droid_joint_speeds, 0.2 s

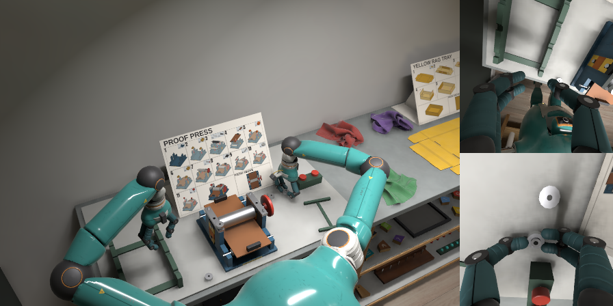R joints 102 93 -73 100 -80 85 -150, 506 -387 20, 1 0 -100, 100 2 1, 17, tips 0 -20 129, 12 15 131, -12 14 130. L joints 140 77 -75 112 -57 103 -12, 411 182 212, -1 0 -100, 14 -99 0, 36, tips 0 27 146, 12 -26 147, -12 -26 147. Torso joints 374. Base. Camera -372 443 1177, 65 -42 -63, -54 -84 0

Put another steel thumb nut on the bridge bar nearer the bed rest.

[0.04, 0.01, 0.04, -0.01, 0.03, 0.08, -0.01, 0.98, 0.000, 0.000, 0.000, 0.000, 0.000, 0.000, 0.000, 0.000, 0.000, 0.00, 0.00, 0.00, 0.00, 0.00, 0.00, 0.00, 0.72, 0.000, 0.000, 0.000, 0.000, 0.000, 0.000, 0.000, 0.000, 0.000, 0.000, 0.000, 0.000, 0.00]
